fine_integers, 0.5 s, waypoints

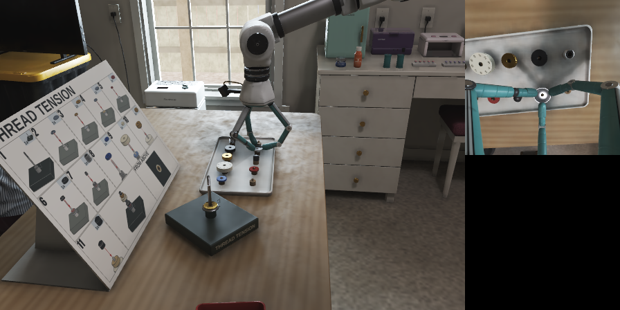R 566 -356 1, 0 0 -100, -41 -91 0, 24, tips 0 -17 166, 17 10 167, -16 9 167. Base. Camera 300 582 494, 30 -84 -45, -95 -32 -3
56626,-35614,74,30706,-6635,9,2396,0,-1730,16578,1674,964,16691,-1644,854,16695,0,0,0

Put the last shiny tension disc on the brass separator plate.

56676,-29316,5081,30710,-6750,-11,949,0,-1070,16229,642,322,16148,-439,269,16101,6,-17,0
